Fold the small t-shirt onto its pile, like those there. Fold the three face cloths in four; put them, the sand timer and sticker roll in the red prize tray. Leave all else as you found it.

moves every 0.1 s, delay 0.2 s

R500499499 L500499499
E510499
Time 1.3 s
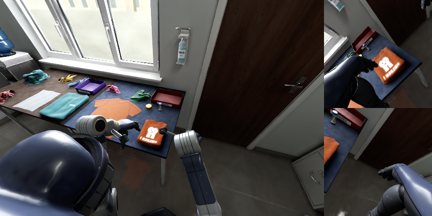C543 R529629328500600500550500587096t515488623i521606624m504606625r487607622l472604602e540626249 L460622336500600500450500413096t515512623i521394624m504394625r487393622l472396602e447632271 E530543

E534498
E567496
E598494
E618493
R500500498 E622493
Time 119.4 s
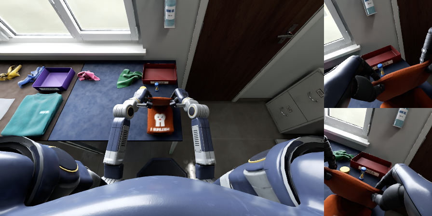C560 R514643355461588527500471596000t516536624i517552626m506545563r490543556l478542551e540628241 L482643354539588527500529404000t516461624i516445626m507455563r490457556l478458551e451628241 E500560

hold
L500499499
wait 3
R500499498501500500500
hold
hold
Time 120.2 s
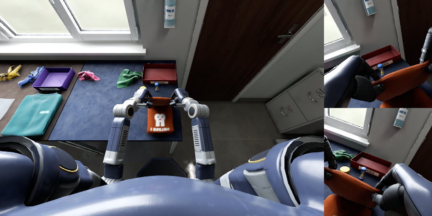C560 R514643355461588527500471596000t516536624i517552626m506545563r490543556l478542551e541628241 L482643354539588527500529404000t516461624i516445626m507455563r490457556l478458551e451628241 E500560

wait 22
Ri511455469
hold
hold
hold
Ri511454468
Le494501500
hold
Le493500501
hold
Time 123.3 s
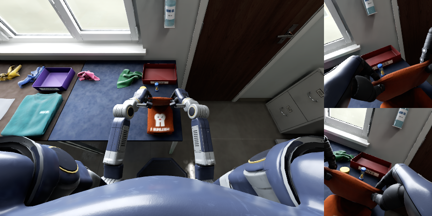C560 R514643354461588527500470595000t515537624i516553626m506545563r490543556l478542551e539627241 L482643354539588527500529404000t516461624i516445626m507455563r490457556l478458551e451628242 E500560

hold
Le495501501
hold
hold
Re509502502
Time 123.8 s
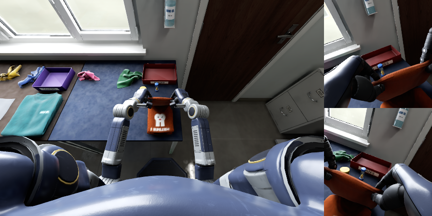C560 R514643354461588527500470595000t515537624i516553626m506545563r490543556l478542551e539627241 L481643354539588527500529404000t516461624i516445626m507455563r490457556l478458551e448629242 E500560

Re516503503
Re517502503
Re514501503
hold
Re510501503
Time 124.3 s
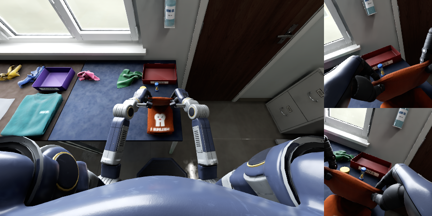C560 R514643354461588528500470595000t515537624i516553626m506545563r490543556l478542551e544628241 L482643354539588527500529404000t516461624i516445626m507455563r490457556l478458551e448629242 E500560

hold
R500499499
Re507500502
hold
hold
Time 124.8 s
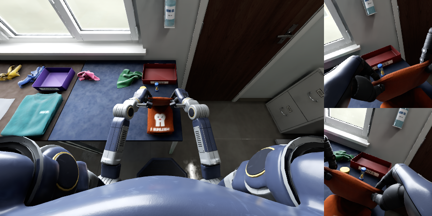C560 R514643354461588527500470595000t515537624i516553626m506545563r490543556l478542551e548628242 L482643354539588527500529404000t516461624i516445626m507455563r490457556l478458551e448629242 E500560

Re505500502
R500501497 L500501497501500500500e497500498
R499503495 L500503494
R501506491502500500500 L500505491502500500500
R499509487503500500500 L498508489503500500500
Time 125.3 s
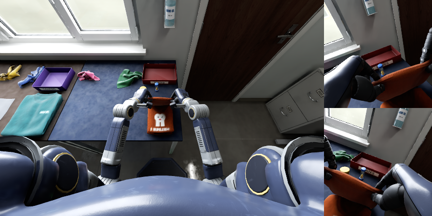C560 R514643354461588527500470595000t515537624i516553626m506545563r490543556l478542551e551629242 L482644354539588527500530405000t516461624i516445626m507455563r490457556l478458551e447628241 E500560

R499512484504500500500 L500513485504500500500
R499515482505500500500 L500516482505500500500
R499517480505500500500 L500517480505500500500
R499518479505500500500i511455468 L500517479505500500500
R500518480505500500500 L500518479505500500500
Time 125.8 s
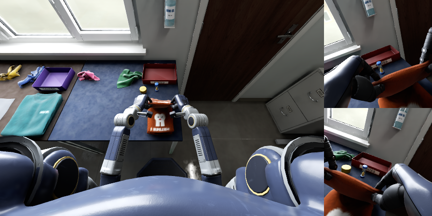C560 R514649348461586533500464593000t515537624i516553626m506545563r490543556l478542551e547626231 L482649348539586532500535406000t516461624i516445626m507455563r490457556l478458551e450626231 E500560

R500518480504499500500 L500518480505500500500
R500518480504499500500 L500518481505500500500
R500518481505500500500 L500518481504500500500
R500519481504500500500 L500519480504500500500
R500519480504500500500 L500519480504500500500
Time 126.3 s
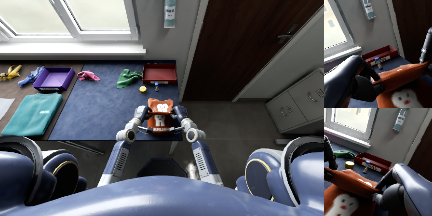C560 R514659338460583540499456590000t516537624i516553626m506545563r490543556l478542551e549621218 L482659338539583540500544410000t516461624i516445626m507455563r490457556l478458551e447621218 E500560

R500518480504500500500 L500518480504500500500
R500517480503500500500 L500517480504500500500
R500515481503500500500 L499516481503500500500
R500513483 L499513484
R500510487501500500500 L500510487501500500500
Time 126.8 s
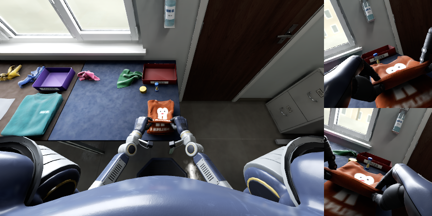C560 R514669327461580546500450587000t516537624i516553626m506545563r490543556l478542551e567618215 L482669327539580546500550414000t516461624i516445626m507455563r490457556l478458551e429617215 E500560

R499507490501500500500 L501507490501500500500
R499504493 L501504493501500500500
Li510544471
hold
R500500500
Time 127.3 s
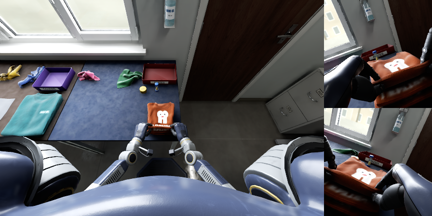C560 R514674321461578548500448585000t516537624i516553626m506545563r490543556l478542551e573616216 L481674321539578549500553415000t516461624i516444626m507455563r490457556l478458551e423616215 E500560

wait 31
Ri511454468
hold
hold
hold
hold
R500501498 L500501498
R500501497 L500501497
R499501496 L499501496
R499501496 L499501497
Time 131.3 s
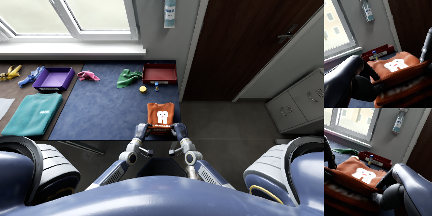C560 R514674321461578548500448585000t516537624i516554626m506545563r490543556l478542551e573616216 L482674321539578548500553415000t516461624i516444626m507455563r490457556l478458551e423615215 E500560

R500501497
Ri511454468 L500500499
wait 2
Rt506540477 Li509543473
Rt504535481i509459474m500500501r500500501l500500501 L500500499t504465481i508539477m500500501r500500501l500500501
R500500500501501500500t502516493i504481491m500499505r500497503l501498504 L500500499499500500500t501485493i503518491m500500504r500502503
Rt500494500i500508499m500500506r500497506l501498506 Lt499508500i500494499m500501509r500502506l501502505
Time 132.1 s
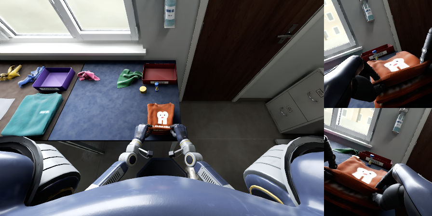C560 R514675320461578548500448585000t516537624i516553626m506545563r490543556l478542551e574616215 L481675320539578549500553415000t516461624i516444626m507455563r490457556l478458551e422615215 E500560

Rt500488500i499516499m500498508r500498506l501498507 Lt499514500i499486499m499501509r500502508l501503508
Rt499486501i499518499m500499507 Lt499516501i499485500r500501507
Rt499489500i499514499r500500502l500499503 Lt499513501i499487500m500501503
Rt499496500i499504500r500500502 Lt500504500i500496500m500500502
Rt500501500r500500502 Lt500499500i500501500
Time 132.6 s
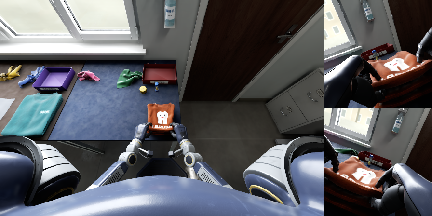C560 R514675320461578549500447585016t515525624i515569625m506543573r490540563l479539558e573616215 L481675319539579548500552414016t515475624i515431625m506456573r490460565l479461559e423615215 E500560

Rt500505500i500501501r500500503
Rt501514498i501492499m500501499r499500500l500501499
Rt502521495i502484496m500500497r500500497l501500497
Rt502519495i502483496r500500497l501501497
Rt501509498i501492498m500500497r500500497
Rt500501500i500499500m500500497r500500497l501501498
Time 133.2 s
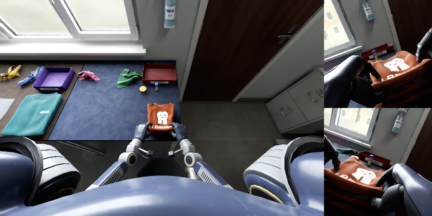C560 R514675320461578549500447585004t515535623i516564624m506544573r490540564l478539558e574616215 L481675320539579548500552414017t515476624i515430625m506456574r490460566l479461559e423615215 E500560

R502500498t499499501i500500501r500500498 L498500498t500508500i500492500
R506499495t499490502i499507502m500500501r500500501l501500500 L494499495t500510500i500490500
R512497492499500500500t499480503i499514502r500501504l500499503 L489497492
R517495490t499477502i499516501r500500504 L484496489501500500500
R521493490498500499500m500500502r500501503 L478493490499499501500i500499500
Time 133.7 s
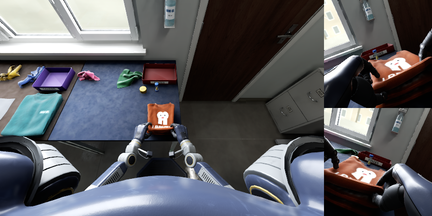C560 R515675319461578549500447585001t516537623i516563624m507543569r490540561l479540555e575615215 L480675319539579548500552414026t515481624i515424625m506456574r490460566l479461559e421614214 E500560

R526490494495501497500m500500504r500500502l500500502 L474489494495498503500
R527486499492502495500i500502500 L472487500492498505500
R526483503490502494500 L472484504491498506500
R524481507490502493500 L474480507490497506500
R523478511490502493500 L475478511489497506500
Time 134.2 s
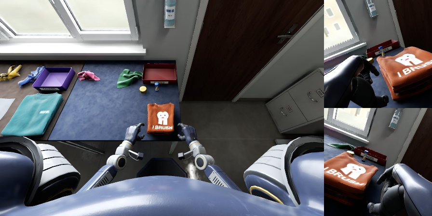C560 R527670315465583543499454589031t515515625i515579625m507543574r490541566l479539559e577609207 L468670315534583543500546411032t515486624i515420625m506456574r490460566l479461559e418608207 E500560

R521478514490502494500 L478478514490498506500e555514503
R517481515491502495500 L482481514492498505500
R513485514493502496500 L487485513493499504500
R508489511495502497500 L491489511495499503500
R505493507 L494493507497499502500
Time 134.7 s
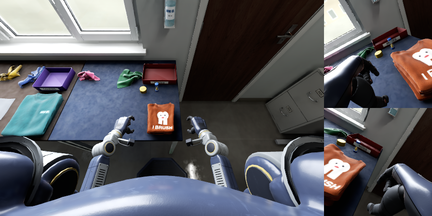C560 R539660321477593528499471596032t515514625i515579625m507543574r490540566l479539560e551613205 L455660321523593529500530405032t515486624i515420625m506456574r490460566l479461559e443612204 E500560

R502496503 L498497502
hold
R500500499500500500500
hold
B501503500
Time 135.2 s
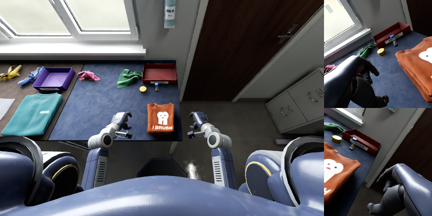C560 R542656324480595524500475597032t515514625i515579625m507543574r490540566l479539560e548616209 L452657324520595524501525403032t515486624i515420625m506456574r490460566l479461559e446616209 E500560

B503514500
B506528500
B510541500
B512549500
B512552500
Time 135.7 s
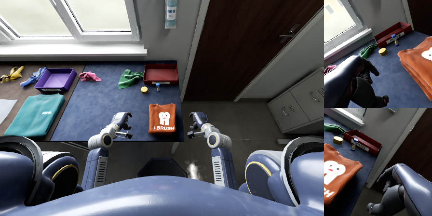C560 R541657324479595524500475597032t515514625i515579625m507543574r490540566l479539560e545616210 L450656324519595525500525403032t515486624i515420625m506456574r490460566l479461559e443616209 E500560

B511549500
B509539500
B506525499
B503511500
B505506500
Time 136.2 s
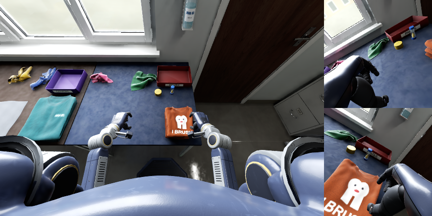C560 R543656324481595524500476597032t515514625i515579625m507543574r490540566l479539560e550616209 L453657323520595524501525403032t515486624i515420625m506456574r490460566l479461559e449616208 E500560

B512511500
B521522500
B529531500
B535538500
B540542500
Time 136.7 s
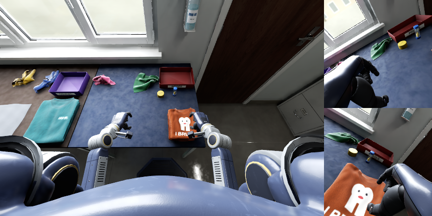C560 R541657325479595525500475597032t515514625i515579625m507543574r490540566l479539560e545616211 L450656324519595525500525403032t515486624i515420625m506456574r490460566l479461559e443616211 E500560

B542545500
B543545500
B542544500
B539541500
B534536500
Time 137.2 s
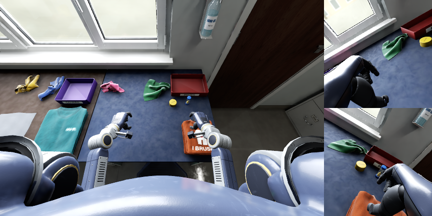C560 R542657324480595524500475597032t515514625i515579625m507543574r490540566l479539560e548616209 L452657324520595524501525403032t515486624i515420625m506456574r490460566l479461559e446616209 E500560

B527529500
B520521500
B511513500
hold
hold
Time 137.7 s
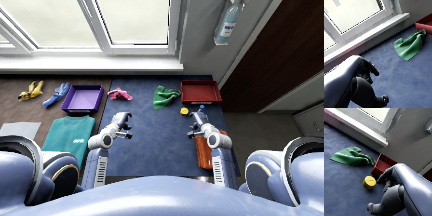C560 R543657323481595524500476597032t515514625i515579625m507543574r490540566l479539560e550616208 L452657323520595524501524403032t515486624i515420625m506456574r490460566l479461559e448616207 E500560

hold
hold
hold
hold
hold
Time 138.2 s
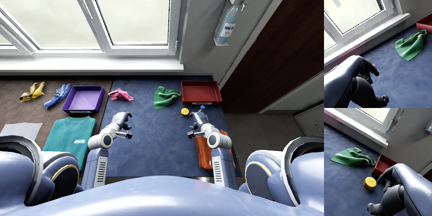C560 R542657324480595524500475597032t515514625i515579625m507543574r490540566l479539560e548616210 L452656324520595525500525403032t515486624i515420625m506456574r490460566l479461559e446616209 E500560

R500499499
hold
hold
R495500503499501500500t500502500i500498500 L497500501500502500500t500495500i500505500
R489500507498503499500t501513498i501489498m500500499r500500499l500500499 L494501503499503501500
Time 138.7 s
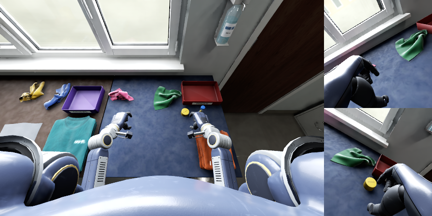C560 R542656324480595524500475597032t515514625i515579625m507543574r490540566l479539560e548616209 L452657324520595524500525403032t515486624i515420625m506456574r490460566l479461559e446616209 E500560

R483501512498504499500t500504500i500497500m499500500r499500500l500499500 L491501506499505501500t500499500i500501500
R477502516497506499500t501511498i501490498m500500499r500500499l500500499 L489501508499507501500t501490499i501509499m500500499r500500499l500499499
R471503520496507498500t500497501i500502501m500500501r500500501l500500501 L486501509499509502500t500499500i500501500m500501500r500500501l500499500
R468503524495509498500 L484501510498510503500t500492499i500509499m500500499r500500499l500500499
R467505526495510498500i499504501 L483500511498511503500t499503500i499497500m500500501r500500501l500500501
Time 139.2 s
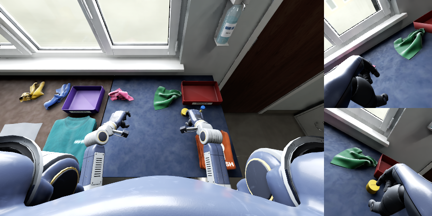C560 R535657329483596522505479598021t515522624i515573625m506543574r490540565l479539559e545619215 L448657326520596522493524403026t515482624i515425625m506456574r490460566l479461559e444619213 E500560

R467507526495510497500 L483500512498511502500
R467508526495510497500 L483501512498511502500
R469510527495510498500 L484501511498511503500
R471512527494510498500 L484501510498511503500
R472512528494511498500 L483501510498511503500
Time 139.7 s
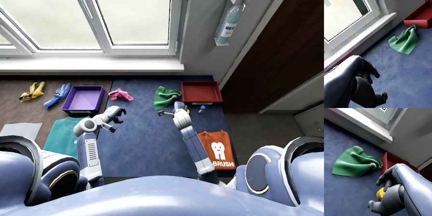C560 R517661343491599514522488597024t515519625i515574625m506543575r490540566l478539560e551628240 L439658332520597514472519406023t515480624i515426625m506457575r490460566l478461560e446626230 E500560

R472513529495511498500 L483500511498511502500
R473515528496511498500 L482500510498511502500
R475518527496510499500 L482501510498511503500
R479522525496509500500 L484501510498511503500
R484522521497508500500 L486500509499509502500
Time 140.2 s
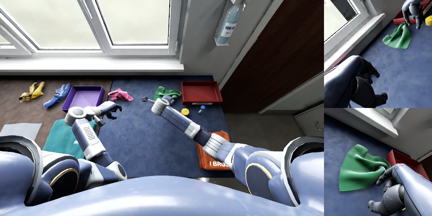C560 R502669358499600506541495591024t515519625i515574625m506543575r490540566l478539560e555622282 L429659337518598507452515414024t515480624i515426625m506457575r490460566l478461560e451629254 E500560

R488520516498506500500 L489499507499508502500
R492515512499504500500 L492499504499506502500
R496510508499503500500 L494499503499504501500
R499505503
hold
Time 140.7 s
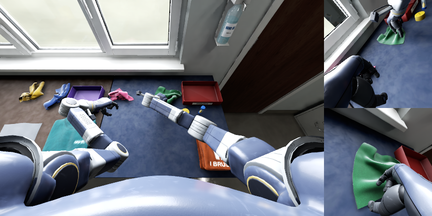C560 R493680368500600500553500585024t515519625i515574625m506543575r490540566l478539560e540612296 L422659342515599502438511422024t515480624i515426625m506457575r490460566l478461560e450626272 E500560

hold
hold
hold
hold
hold
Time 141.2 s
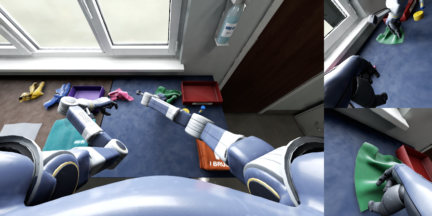C560 R493682370500600500554500584024t515519625i515574625m506543575r490540566l478539560e537611298 L421659342514599501437510423024t515480624i515426625m506457575r490460566l478461560e449626273 E500560

R502499499 L502499499
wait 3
R501501499
R501503499
R500506499
R500507499
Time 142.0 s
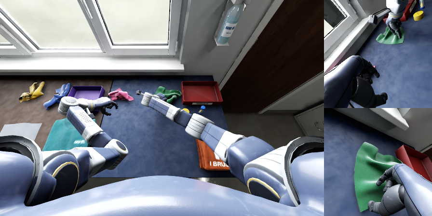C560 R493682370500600500554500584024t515519625i515574625m506543575r490540566l478539560e538611297 L421659342514599501437510423024t515480624i515426625m506457575r490460566l478461560e449626273 E500560

R501508499
R501508499501501500500
R501506499
R501503499
R501501500
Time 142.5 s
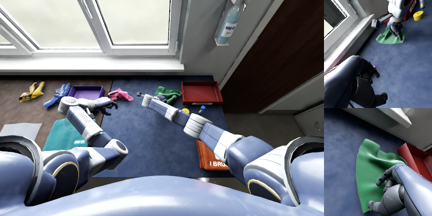C560 R493686370500600500555500584024t515519625i515574625m506543575r490540566l478539560e536611297 L421659342514599501437510423024t515480624i515426625m506457575r490460566l478461560e449626273 E500560

hold
hold
hold
R501501499
R501502498
R501501498499499500500
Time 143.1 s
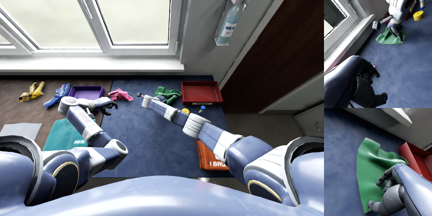C560 R493687370500600500555500584024t515519625i515574625m506543575r490540566l478539560e535610297 L421659342514599501437510423024t515480624i515426625m506457575r490460566l478461560e449626273 E500560

Rt500500499
R501500499500500500500
hold
Rt499500500
R501501499
R501502499500501500500
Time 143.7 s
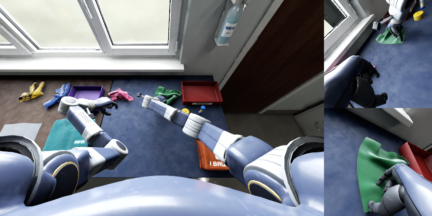C560 R493688370500600500554500584025t515519624i515574625m506543575r490540566l478539560e535610298 L421659342514599501437510423024t515480624i515426625m506457575r490460566l478461560e449626273 E500560

R501502499
hold
Ri500501500 L501500500
hold
R502502498t500504500i500496500
R502503498
R502503498500499500500
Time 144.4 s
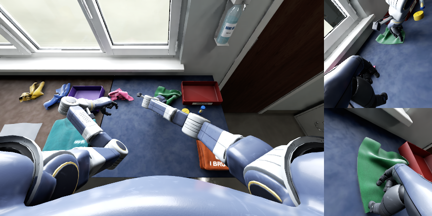C560 R493688370500600500555500584025t514519624i515574625m506543575r490540566l478539560e534610298 L421659343514599501437510423024t515480624i515426625m506457575r490460566l478461560e449626274 E500560

R502503497t500504500i500495500
Rt501504500
Ri500495500
Rt500504500i500495500
Ri500495500
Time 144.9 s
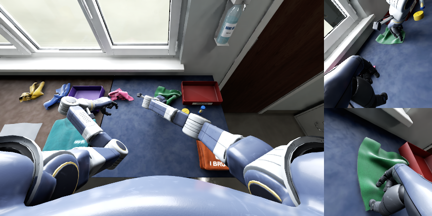C560 R493688370500600500554500584018t515523624i515570625m506543575r490540566l478539560e534610298 L422659343514599501437510423024t515480624i515426625m506457575r490460566l478461560e449626274 E500560

Rt500504500i500494500
Rt501504500i501494500
Ri501494500
Rt500504500i501493500
Rt500504500i501493500
Rt500504500i501493499
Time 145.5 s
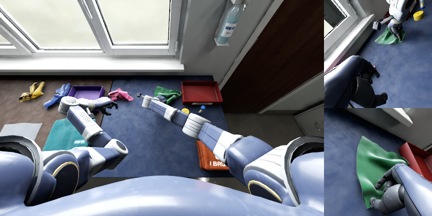C560 R493688370500600501554499584011t515528624i515564626m506543575r490540566l478539560e534610298 L421659343514599501437510423024t515480624i515426625m506457575r490460566l478461560e449626274 E500560

Rt500504500i501492499
Rt500504500i501493500
Rt500505500
Rt500505500i501494499
Rt500506500i501493498
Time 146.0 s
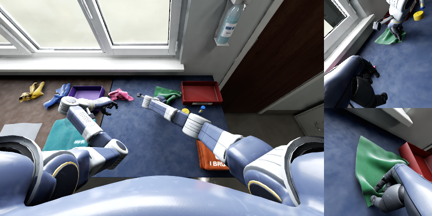C560 R493688370500600500554499584002t515532624i516555626m506543575r490540566l478539560e534610298 L422659343514599501437510423024t515480624i515426625m506457575r490460566l478461560e449626274 E500560

hold
Rt502519494i503481493m500500498r500500498l500500498
Rt504534484i507466482m500500497r500500497l501500497
Rt507545473i510456469
Ri509457469m500500497r500500497l501501497
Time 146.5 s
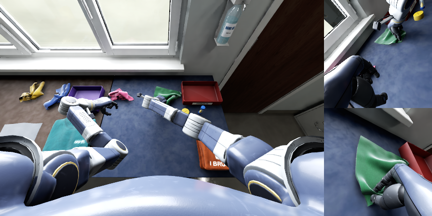C560 R493688370500600500554500584000t515534625i517552626m506543574r490540565l478539559e534610298 L422659343514599501437510423024t515480624i515426625m506457575r490460566l478461560e449626274 E500560

R502504498500500500500m500500497r500500497
R502504498i510457470m500500497l501500498
Rt506544475m500500497r500500497l500500498
R501503497m500500497l500500498
R500501492m500500497r500500497l500500498
R498498486500499500500m500500497r500501497l500501498
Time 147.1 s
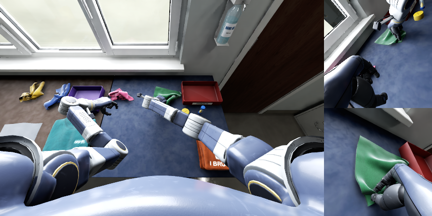C560 R493688370500600500554500584000t515536625i517552626m506543569r490540561l479540555e535610298 L422659343514599501437510423024t515480624i515426625m506457575r490460566l478461560e449626274 E500560

R496494480500498500500m500500497l500501498
R495491474500497500500
R496492467500496500500m500501498r499501499l500501499
R498495463500494500500
R498497462500493500500r499501499e518514480
